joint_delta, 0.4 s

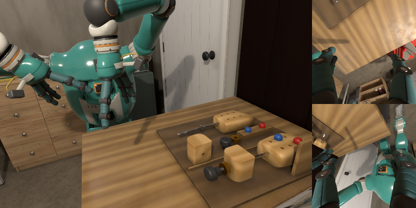R joints 120 61 -72 87 -39 86 -4, 465 -41 1019, -41 52 -75, -55 -80 -26, 126, tips 0 -75 146, 12 74 147, -12 74 147. L joints 152 48 -117 78 -49 79 19, 568 97 988, -1 1 -100, 89 -46 -1, 126, tips 0 75 145, 12 -74 147, -12 -74 147. Torso joints 371. Base. Camera 1006 110 1160, -91 18 -37, 23 97 -8

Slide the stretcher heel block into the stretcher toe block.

R546458483446338572475500t500500500i500500500m500500500 L501501500501500501500500
